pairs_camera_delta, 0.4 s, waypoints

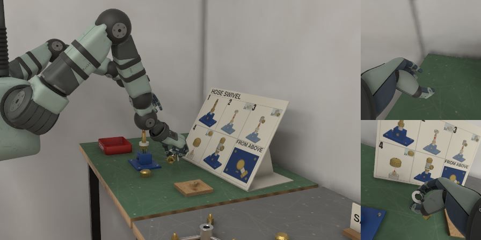R -20 113 1301, -6 73 68, 99 -2 11, 26, tips 13 19 104, 20 57 105, 6 58 105, -8 34 51. L -97 -47 1679, 55 84 0, -28 19 -94, 33, tips 13 -7 105, 12 -70 105, 5 -36 62, -9 -34 55. Base. Camera 442, 1 -98 -20

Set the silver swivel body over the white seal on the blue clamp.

R: position x=-35 y=-94 z=+12 rotation rx=+0.0 ry=+2.6 rz=+0.6 grip=-15 thumb thumb_x=+1 thumb_y=+19 thumb_z=-5 index index_x=-1 index_y=-8 index_z=-2 middle middle_x=+0 middle_y=-10 middle_z=-3 ring ring_x=+0 ring_y=+1 ring_z=-3 | L: position x=-1 y=+0 z=+0 grip=+1 thumb thumb_x=+0 thumb_y=+1 thumb_z=+0 index index_x=+1 index_y=+0 index_z=+0 middle middle_x=+0 middle_y=+0 middle_z=+0 ring ring_x=+0 ring_y=+0 ring_z=+0 | base forward=+0 left=+0 turn_left=+0.0
